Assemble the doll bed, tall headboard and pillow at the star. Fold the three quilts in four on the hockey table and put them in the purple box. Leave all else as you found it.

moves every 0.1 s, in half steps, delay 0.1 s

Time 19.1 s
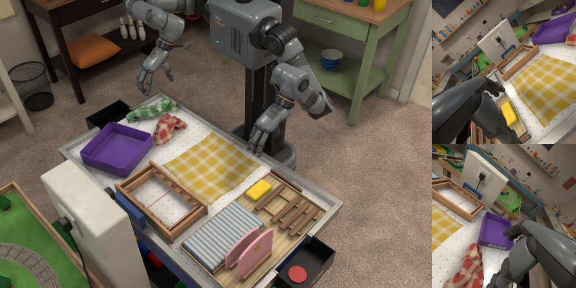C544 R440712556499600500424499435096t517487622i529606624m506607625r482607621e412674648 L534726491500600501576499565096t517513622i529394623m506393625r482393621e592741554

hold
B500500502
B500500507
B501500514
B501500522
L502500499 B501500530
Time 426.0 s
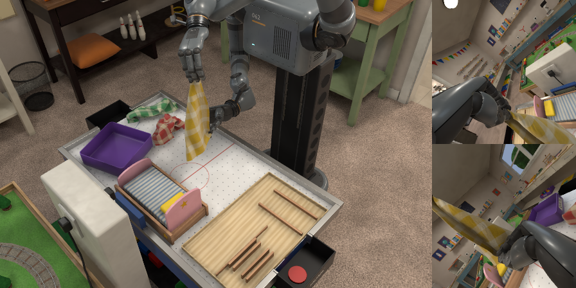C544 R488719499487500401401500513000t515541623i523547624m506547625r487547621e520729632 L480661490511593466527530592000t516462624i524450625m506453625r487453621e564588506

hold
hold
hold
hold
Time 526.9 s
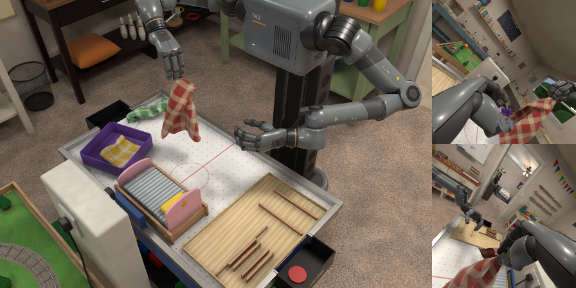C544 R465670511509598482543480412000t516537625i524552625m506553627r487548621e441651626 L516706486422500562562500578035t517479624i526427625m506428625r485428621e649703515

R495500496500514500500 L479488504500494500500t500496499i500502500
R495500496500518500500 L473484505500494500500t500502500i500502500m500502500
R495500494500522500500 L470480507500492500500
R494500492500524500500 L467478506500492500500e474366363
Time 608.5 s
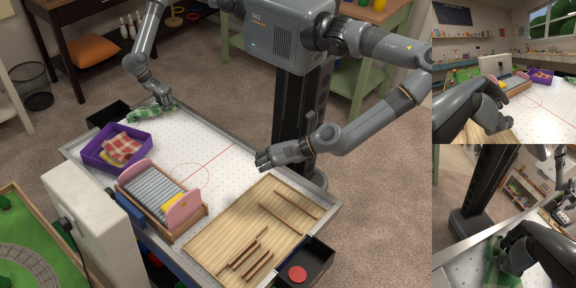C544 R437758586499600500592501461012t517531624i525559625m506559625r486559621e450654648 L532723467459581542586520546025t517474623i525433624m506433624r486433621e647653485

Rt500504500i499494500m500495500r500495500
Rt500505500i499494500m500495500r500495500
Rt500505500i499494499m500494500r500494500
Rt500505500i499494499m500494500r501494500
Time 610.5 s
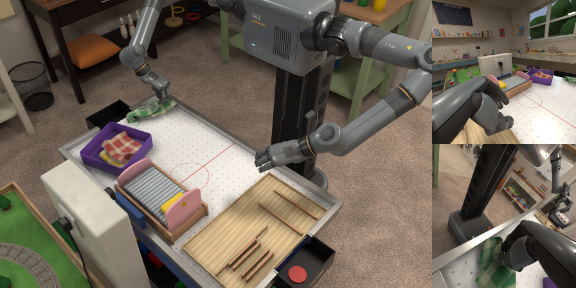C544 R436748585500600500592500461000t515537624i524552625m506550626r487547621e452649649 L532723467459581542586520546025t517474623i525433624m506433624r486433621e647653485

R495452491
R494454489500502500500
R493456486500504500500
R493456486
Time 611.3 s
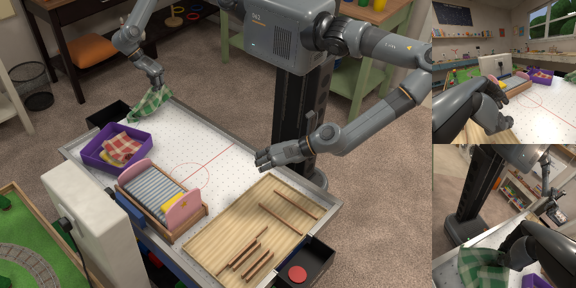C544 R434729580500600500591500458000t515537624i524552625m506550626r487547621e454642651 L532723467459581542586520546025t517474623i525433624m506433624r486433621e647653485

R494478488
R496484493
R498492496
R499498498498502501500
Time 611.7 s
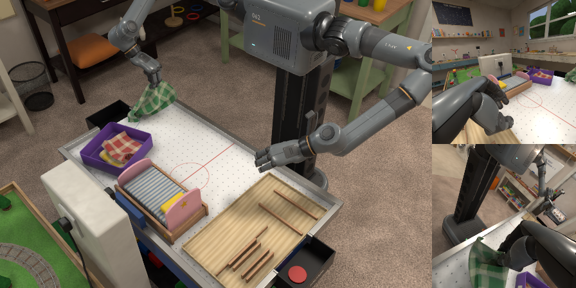C544 R433723577500600501590500457000t515537624i524552625m506550626r487547621e454642650 L532723467459581542586520546025t517474623i525433624m506433624r486433621e647653485

hold
R500500500500500500500
hold
hold
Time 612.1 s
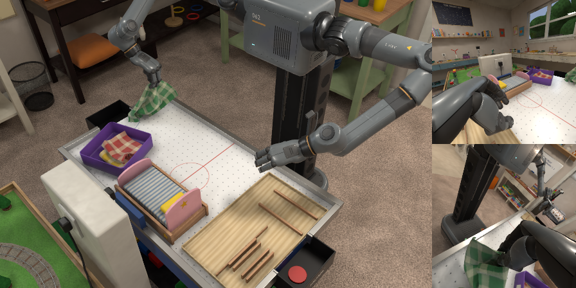C544 R433723577500600500590500457000t515537624i524552625m506550626r487547621e454641650 L532723467459581542586520546025t517474623i525433624m506433624r486433621e647653485

hold
hold
hold
hold
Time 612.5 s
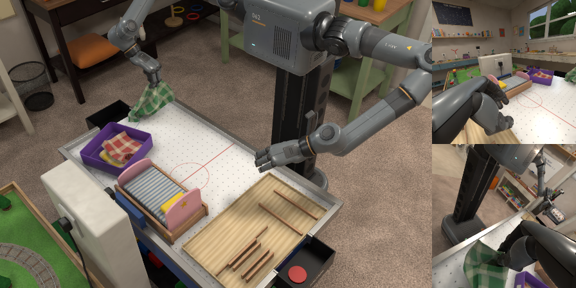C544 R432723577500600500590500457000t515537624i524552625m506550626r487547621e454642650 L532723467459581542586520546025t517474623i525433624m506433624r486433621e647653485

hold
hold
hold
hold
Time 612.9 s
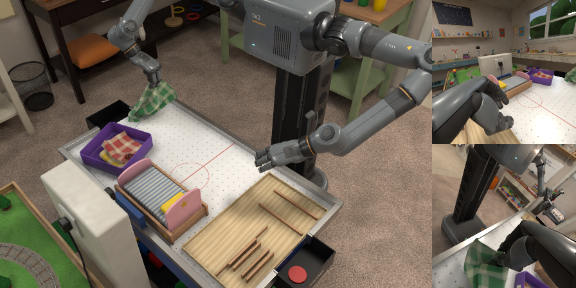C544 R432723577500600500590500457000t515537624i524552625m506550626r487547621e454642650 L532723467459581542586520546025t517474623i525433624m506433624r486433621e647653485

hold
hold
hold
hold
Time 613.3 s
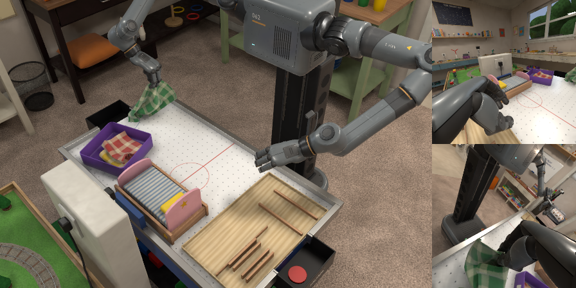C544 R432723577500600500590500457000t515537624i524552625m506550626r487547621e454642650 L532723467459581542586520546025t517474623i525433624m506433624r486433621e647653485

hold
hold
hold
hold
hold
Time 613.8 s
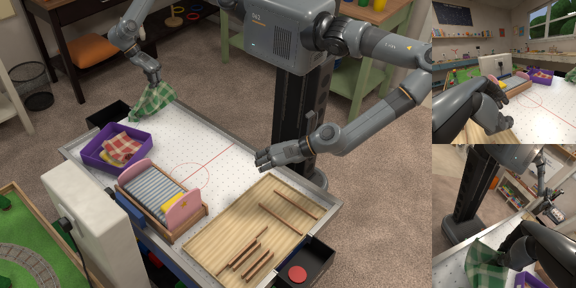C544 R432723577500600500590500457000t515537624i524552625m506550626r487547621e454642650 L532723467459581542586520546025t517474623i525433624m506433624r486433621e647653485

hold
hold
hold
R500490500500502500500 L498498501502500499500t500503500i500497500m500497500r500497500
R500480500499504498500 L496498502504502498500
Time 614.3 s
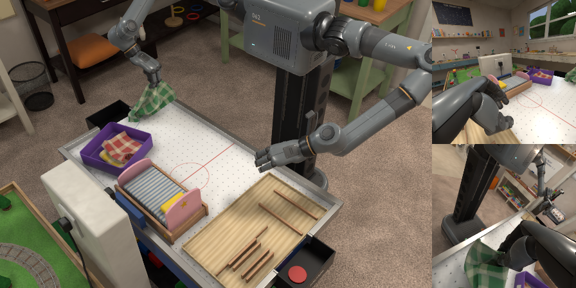C544 R432723577500600500590500457000t515537624i524552625m506550626r487547621e454642650 L532723467459581542586520546025t517474623i525433624m506433624r486433621e647653485

R499470498499506498500 L495498503505502497500t500502500
R498460496499506498500 L492498502506502495500
R499448494498508496500 L490496503510504493500
R498440492498512496500 L489494501512504494500
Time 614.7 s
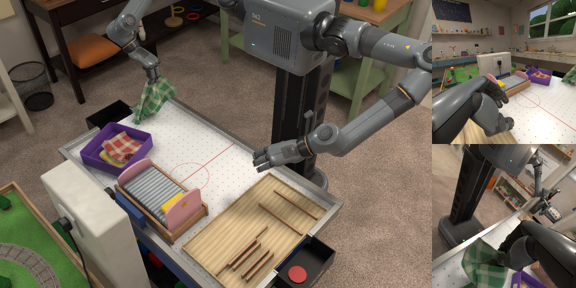C544 R432717576501600500588499453000t515537624i524552625m506550626r487547621e456639651 L531723467461580546587516546030t517476623i526430624m506430624r485430621e645651483

R499440489498514496500 L489492501512504494500
R501438488496512497500 L489492501511504492500
R502438487495512496500 L488492502513506491500
R501438484497514495500 L487492505515506490500
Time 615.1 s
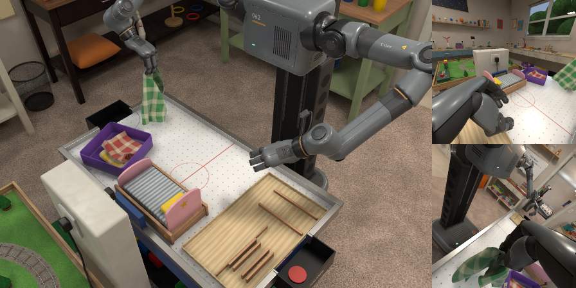C544 R432704574503600497584496445000t515537624i524552625m506550626r487547621e459635653 L529721468467577554589508544030t517476623i526430624m506430624r485430621e641650480

R501440479497516495500 L487492505515506490500
R502442478498516496500 L486492503515504490500
R505446475498518496500 L487490505516504492500
R508450471495520496500 L488488506517502493500
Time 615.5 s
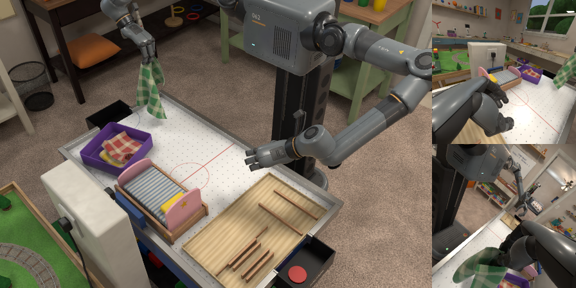C544 R433691570506600495577492437000t515537624i524552625m506550626r487547621e461632654 L526720469475572564591496541030t517476623i526430624m506430624r485430621e637653476

R510456468495524496500 L489490506518498500500
R515460463495528496500 L489492506515494508500
R520464456495528498500 L492492506514492510500
R525468453495526498500 L495490507514492510500
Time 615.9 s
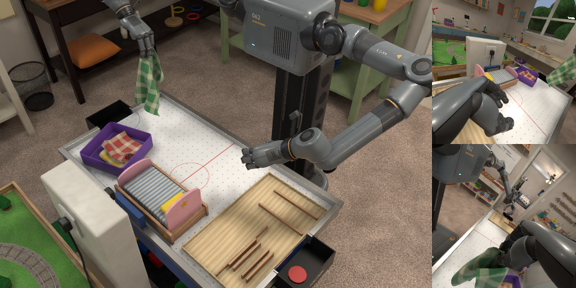C544 R436680562508599490562488423000t515537624i524552625m506550626r487547621e463629655 L523717471473563573591492541030t517476623i526430624m506430624r485430621e636657475

R526470450496524497500 L494490505514492510500
R525474449496524497500 L493492504514492509500
R525478449495524498500 L492492506514494509500
R527480448496524500500 L494492505514494509500
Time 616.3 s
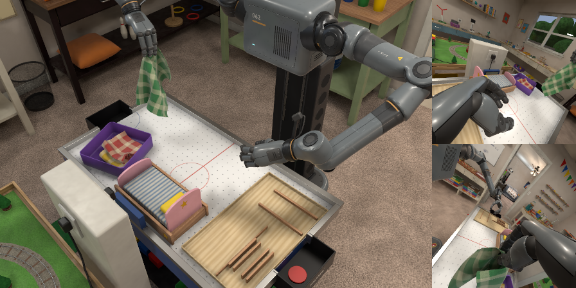C544 R441674551507599486547485413000t515537624i524552625m506550626r487547621e463629655 L521715472464553577589493546030t517476623i526430624m506430624r485430621e637659476

R529480447497524499500 L495492507514492509500
R528482445496524497500 L492490506514492509500
R526488446495526498500 L492490506514492510500
R524492447495528498500 L490488507514492510500
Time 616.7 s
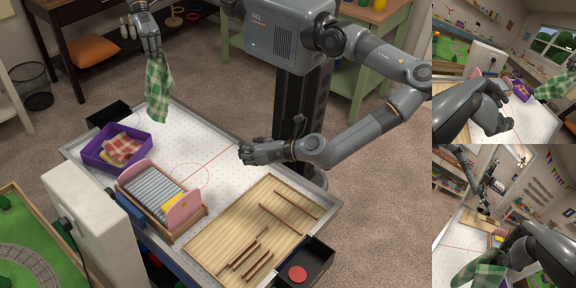C544 R447670541506598484532483407000t515537624i524552625m506550626r487547621e461630654 L520713473458543580587494549030t517476623i526430624m506430624r485430621e638662477

R522494448497528499500 L489488510515490512500
R520494451497528499500 L489488510515488515500
R518496452500528500500e471518475 L488488511515486515500
R518498452500530500500 L488486511514486513500
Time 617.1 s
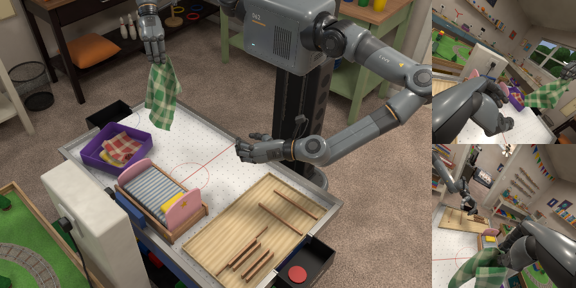C544 R451669529503598481513480403000t515537624i524552625m506550626r487547621e457634650 L517710475449530580584497555030t517476623i526430624m506430624r485430621e641667479

R517496451500530500500 L487484509514486513500
R516498453498530501500 L485484510515486515500
R513498455498530501500 L484484513515486515500
R513498455498528501500 L486484512514486513500
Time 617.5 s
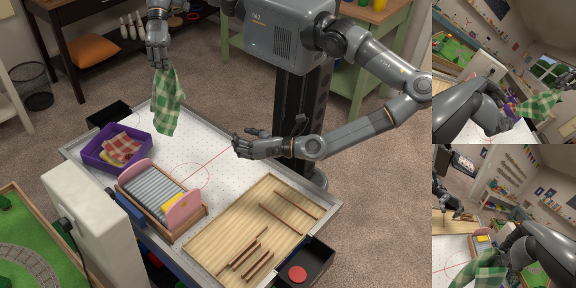C544 R455668519498598481491481402000t515537624i524552625m506550626r487547621e449639641 L514706477438516577578499563030t517476623i526430624m506430624r485430621e643676483

R511496460498524501500 L488486511513488511500
R508498469500522500500 L489488508510490511500
R506500477500516500500 L490490507508494507500
R502500483498510501500 L493492504505496504500
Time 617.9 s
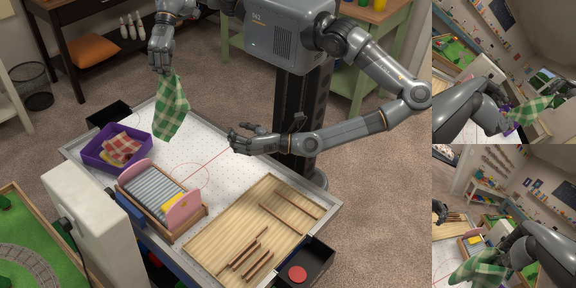C544 R457668511495598481473480406000t515537624i524551625m506549626r487547621e443644629 L511702479430503572572500570030t517476623i526430624m506430624r485430621e644686489

R501500493498506501500
L499498503501498502500
L501500502
hold
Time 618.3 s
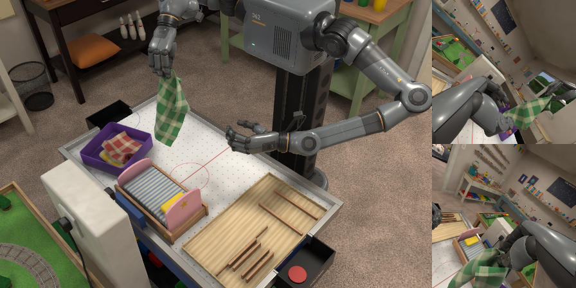C544 R458668508493598481468480407000t515537624i524551625m506549626r487547621e442646626 L510701480429500570570500571030t517476623i526430624m506430624r485430621e644689491

hold
hold
hold
hold
